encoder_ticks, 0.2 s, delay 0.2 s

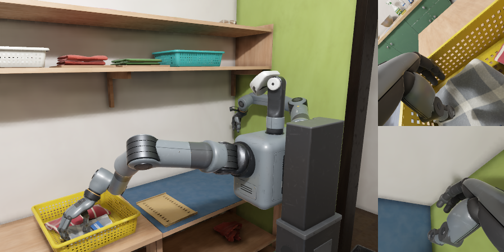R joints 99 77 -97 62 -88 60 -148, 701 -419 275, 0 0 -100, 91 -42 0, 45, tips 17 16 124, 26 78 124, 6 78 125, -15 78 121. L joints 66 106 -102 103 57 -70 125, 421 666 67, -2 7 -100, 12 -99 -8, 54, tips 17 -11 124, 27 -82 125, 6 -82 125, -16 -83 121. Torso joints 608. Base. Camera -601 804 663, 82 -53 -20, -55 -84 -2
3175,2924,943,2749,1046,2728,366,45,17,16,124,26,78,124,6,78,125,-15,78,121,2799,3252,884,3225,2701,1255,3468,54,17,-11,124,27,-82,125,6,-82,125,-16,-83,121,608,0,0,2048

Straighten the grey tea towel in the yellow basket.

3175,2923,943,2749,1046,2728,365,45,17,16,124,27,78,125,6,78,125,-15,78,121,2780,3233,878,3212,2696,1280,3488,54,17,-11,124,27,-82,125,6,-82,125,-16,-83,121,608,0,0,2048
